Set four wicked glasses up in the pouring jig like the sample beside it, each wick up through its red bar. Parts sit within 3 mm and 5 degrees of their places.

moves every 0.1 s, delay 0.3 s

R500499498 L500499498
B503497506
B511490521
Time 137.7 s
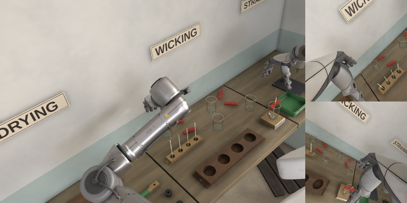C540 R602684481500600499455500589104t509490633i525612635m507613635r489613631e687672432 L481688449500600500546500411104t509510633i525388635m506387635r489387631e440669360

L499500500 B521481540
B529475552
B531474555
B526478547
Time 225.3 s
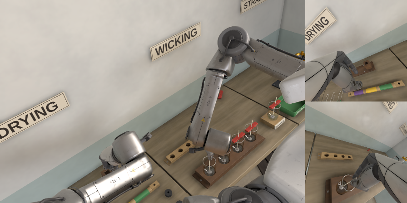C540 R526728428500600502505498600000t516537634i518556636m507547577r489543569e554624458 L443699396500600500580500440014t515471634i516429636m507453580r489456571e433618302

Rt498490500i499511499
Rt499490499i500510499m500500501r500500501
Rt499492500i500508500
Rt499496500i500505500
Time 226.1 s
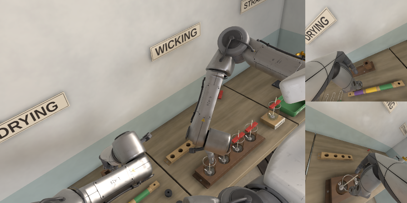C540 R526728428500600502505498600030t513518634i516580635m507547580r489543571e554624458 L443699396500600500580500440014t515471634i516429636m507453580r489456571e433618302

Rt500501500
Rt500501500
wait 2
R502495500
R502489500
R502479501500499500500
R502468503500496500500
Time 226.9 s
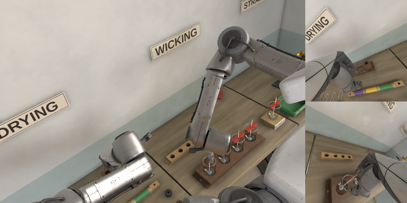C540 R526728428500600502505498600027t514521634i516581635m507547580r489543571e554623458 L443699396500600500580500440014t515471634i516429636m507453580r489456571e433618302

R503464508500492500500
R506470513500487500500e525466508
R507478517500483500500
R507483518499482500500
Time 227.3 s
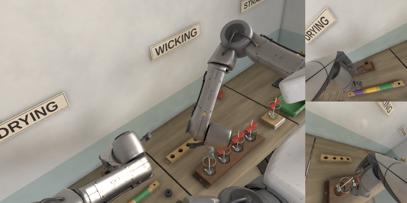C540 R526718429500600502501498600027t514521634i516581635m507547580r489543571e559613459 L442699396500600500580500440014t515471634i516429636m507453580r489456571e433618302

R507485518499482500500
R507486517500482500500
R507487517500482500500
R506487517500482500500
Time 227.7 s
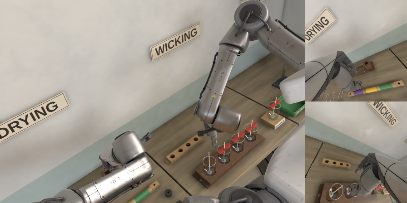C540 R529709436500600501478499598027t514521634i516581635m507547580r489543571e573602464 L443699396500600500580500440014t515471634i516429636m507453580r489456571e433618302

R506488517499483500500
R506489517499484500500
R506491514500487501500
R504493509500491501500
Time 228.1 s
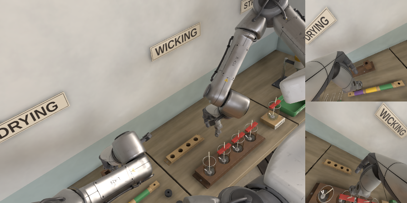C540 R531704443500600501453499588027t514521634i516581635m507547580r489543571e589596468 L443699396500600500580500440014t515471634i516429636m507453580r489456571e433618302

R503496504500495500500
hold
R501499500
hold
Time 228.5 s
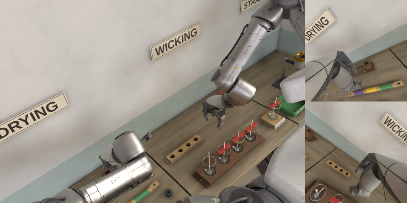C540 R533701448500600500439500579027t514521634i516581635m507547580r489543571e599594470 L443699397500600500580500440014t515471634i516429636m507453580r489456571e433618302

hold
B500497501
B499489504
B499478509
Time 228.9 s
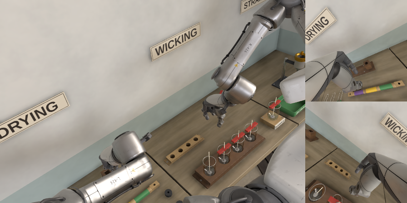C540 R533701448500600500438500579027t514521634i516581635m507547580r489543571e600594470 L442699396500600500580500440014t515471634i516429636m507453580r489456571e433618302

B499465514
B498454518
B498445521
L503498501 B498439524
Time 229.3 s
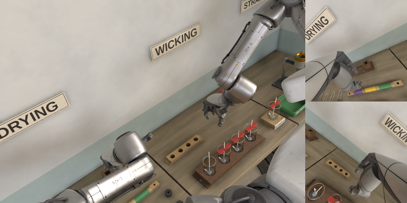C540 R535701450500600501437500578027t514521634i516581635m507547580r489543571e603594475 L446699397500600500581500442014t515471634i516429636m507453580r489456571e440618304

B498434526
B497432527
B497433527
B498435526
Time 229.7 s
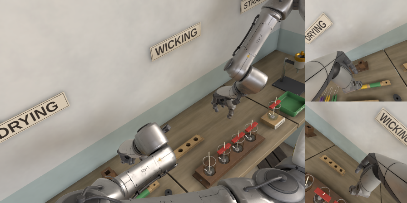C540 R547701462500600500432500573027t514521634i516581635m507547580r489543571e614594491 L462698403500600500585500447014t515471634i516429636m507453580r489456571e462618309

B498440523
B498447521
B498456517
B499466513
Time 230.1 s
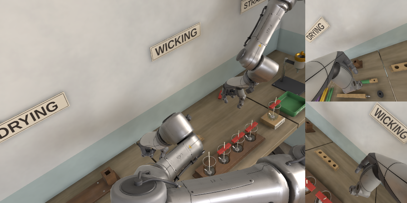C540 R560701475500600500427500568027t514521634i516581635m507547580r489543571e623594508 L479698410500600500589500454014t515471634i516429636m507453580r489456571e486618316

B499478509
B499490504
hold
hold
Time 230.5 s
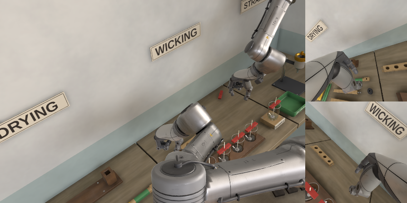C540 R567701484500600500424500565027t514521634i516581635m507547580r489543571e628594519 L490698416500600500591500458014t515471634i516429636m507453580r489456571e499618320

hold
hold
hold
hold
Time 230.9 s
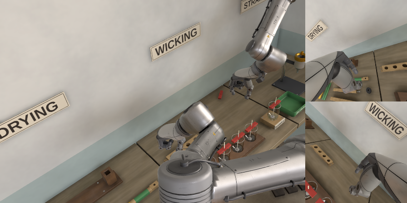C540 R567701484500600500423500564027t514521634i516581635m507547580r489543571e628594519 L490699415500600500591500458014t515471634i516429636m507453580r489456571e500618320

hold
hold
R501503505 L494499500500502500500
R500507512501498500500 L486499502500504500500
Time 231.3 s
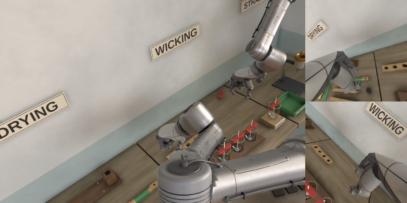C540 R568701485500600500423500564027t514521634i516581635m507547580r489543571e628594519 L490699415500600500591500458014t515471634i516429636m507453580r489456571e500618321

R500514524501497499500 L472499504500506500500
R499520534502496499500 L461499505500509500500
R498525541503495499500 L454498506500510501500
R499527544503495499500 L455498506500510501500
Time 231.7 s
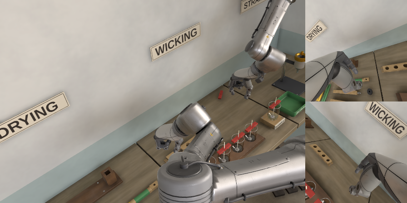C540 R567703488500600501422500563027t514521634i516581635m507547580r489543571e631596521 L486699416500600500589500455014t515471634i516429636m507453580r489456571e500618319

R499527545503495500500e510517511 L466498504501508501500e498498506
R499527545503495500500 L478498502501505501500
R499527544503494500500 L491498501
R498527544503494500500 L498498500500501500500
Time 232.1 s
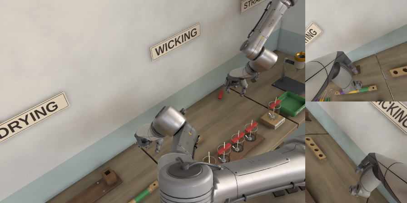C540 R566714505503600504418500557027t514521634i516581635m507547580r489543571e636603526 L467699419500600499582499443014t515471634i516429636m507453580r489456571e500618320

R498526545503495500500e504523509
R498527545503495500500e506527510
R498527544503495500500e507530510
R498527544503495500500e503529508
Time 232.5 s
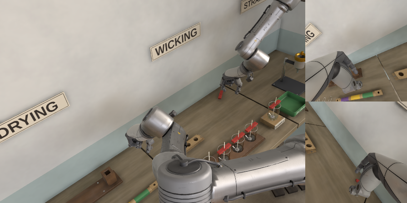C540 R565726524503600509414498550027t514521634i516581635m507547580r489543571e638610530 L463698419500600500580500440014t515471634i516429636m507453580r489456571e500617320

R498526544503495500500e496527505
R498526543503494500500e495527504
R497525541503495500500e492526502
R498523538503496501500e485522499
